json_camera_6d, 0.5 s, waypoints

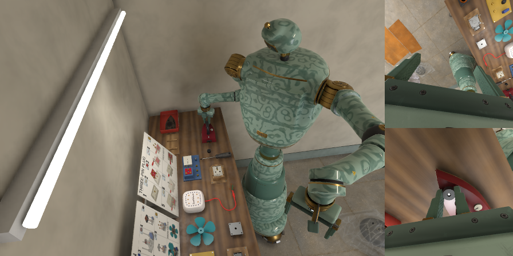R 106 -45 1695, 11 71 69, 91 20 -35, 22. L 346 283 707, 11 73 68, -74 -40 54, 110. Base. Camera 2037, -11 -73 -68
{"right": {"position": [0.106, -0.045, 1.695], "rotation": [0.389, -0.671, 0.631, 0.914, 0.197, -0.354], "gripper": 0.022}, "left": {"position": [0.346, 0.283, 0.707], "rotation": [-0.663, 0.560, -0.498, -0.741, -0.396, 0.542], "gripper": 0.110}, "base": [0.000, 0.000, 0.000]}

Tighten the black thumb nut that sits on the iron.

{"right": {"position": [0.106, -0.045, 1.695], "rotation": [0.478, -0.645, 0.596, 0.871, 0.263, -0.414], "gripper": 0.033}, "left": {"position": [0.345, 0.283, 0.707], "rotation": [-0.663, 0.562, -0.496, -0.741, -0.397, 0.541], "gripper": 0.110}, "base": [0.000, 0.000, 0.001]}
